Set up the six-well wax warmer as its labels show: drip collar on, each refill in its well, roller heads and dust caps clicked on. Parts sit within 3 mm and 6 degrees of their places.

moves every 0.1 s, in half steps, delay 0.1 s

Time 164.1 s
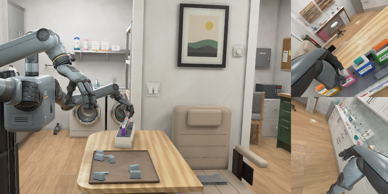C508 R448543511500600500586501449096t517487622i529606623m506607625r482607621e344525507 L474609791504600500400504501017t516472624i525439625m506438625r486457557e379578742

L501454492500502500500t500501500i500497500m500497500
L502432473500506500500t500506500i501491500m500492500r500501504
L503422449500510500500t501508500i501490500m500491500r500502506
L507438417500518500500t501506500r500502507
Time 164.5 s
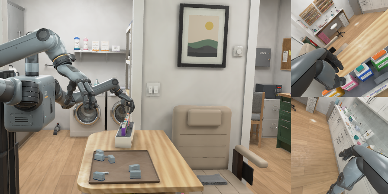C508 R448543511500600500586501449096t517487622i529606623m506607625r482607621e344525507 L475595786504600500400504505028t516476624i525431625m506431625r487459560e378575744

L511464390500524500500r500501505e485504500
L511490380500526500500i500499499r500500504
L512508378499526502500
L513520376497526501500r500500502
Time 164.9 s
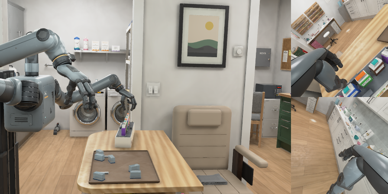C508 R448543511499600500586501449096t517487622i529606623m506607625r482607621e344525507 L477591760504600500403504524035t517479624i526428624m506428625r487459566e375577743

L513524376498528499500t500499500
L512526378498528499500
L512526378497526501500
L512524378499526502500
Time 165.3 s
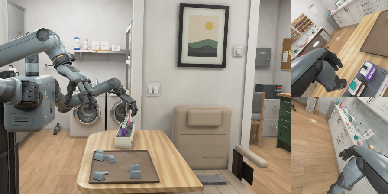C508 R448543511500600500586501449096t517487622i529606623m506607625r482607621e344525507 L480596733504600499410504543034t517478624i526428624m506428625r487460567e376582740

L514524379500526500500
L514524379498526499500
L512524378498526499500
L512522378498526499500
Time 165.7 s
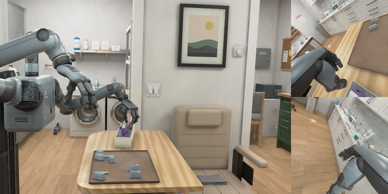C508 R448543511500600500586501449096t517487622i529606623m506607625r482607621e344525507 L483601705504600498420504560034t517478624i526428624m506428625r487460567e382585738

L512522378498526499500
L514524379500526500500
L514524379500526500500
L514524379498526499500
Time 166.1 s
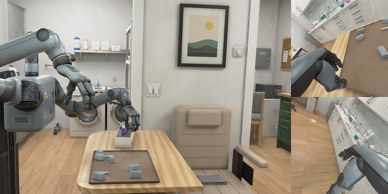C508 R448543511500600500586500449096t517487622i529606623m506607625r482607621e344525507 L486606678503600497434504575034t517478624i526428624m506428625r487460567e394588733

L512524378498526499500
L512522378498526499500
L511522380498526499500
L512524378498526499500
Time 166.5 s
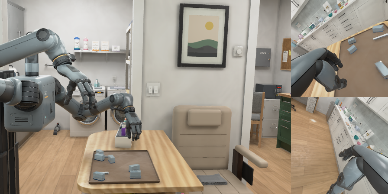C508 R448543511500600500586500449096t517487622i529606623m506607625r482607621e344525507 L488611651502600496450505587034t517478624i526428624m506428625r487460567e408591723

L514524379501526498500
L514522379501526498500
L512522378498526499500
L511524380498526499500
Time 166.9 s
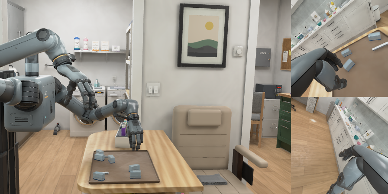C508 R448543511500600500586500449096t517487622i529606623m506607625r482607621e344525507 L491617623501600496469504595034t517478624i526428624m506428625r487460567e422592707

L512526382498526499500
L514528389498522499500
L511530401498520499500
L508530430498514499500
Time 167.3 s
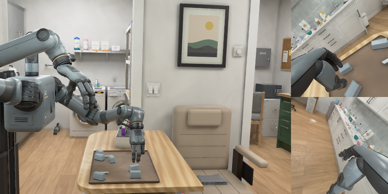C508 R448543511500600500586500449096t517487622i529606623m506607625r482607621e344525507 L494623599501600496487504599034t517478624i526428624m506428625r487460567e432589688

L505526459498508499500
L501516486498504499500
L501506498
hold
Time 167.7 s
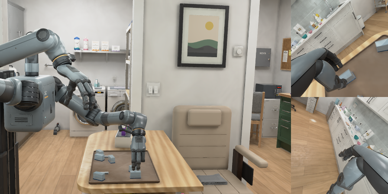C508 R448543511500600500586501449096t517487622i529606623m506607625r482607621e344525507 L494627593501600495491505599034t517478624i526428624m506428625r487460567e433589683

hold
hold
hold
L502516501
